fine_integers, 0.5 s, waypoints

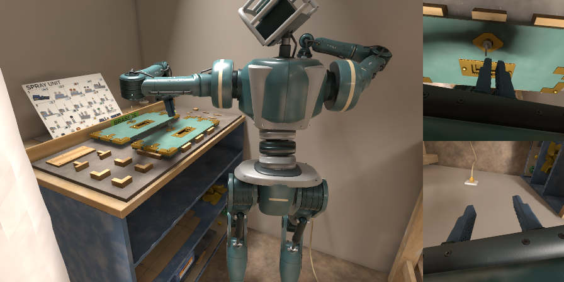R 359 -139 228, 0 0 -100, 0 100 0, 60. L 205 467 119, -11 -20 -97, 88 -48 0, 9. Base. Camera -906 136 461, 91 12 -39, 12 -99 -1
35886,-13867,22761,41,-31395,76,6031,20451,46662,11916,25953,15336,-2974,851,0,0,0

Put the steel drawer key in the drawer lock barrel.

35864,-13907,22724,43,-31391,70,6031,26168,42457,14993,30431,6494,-2211,5814,-39,15,5
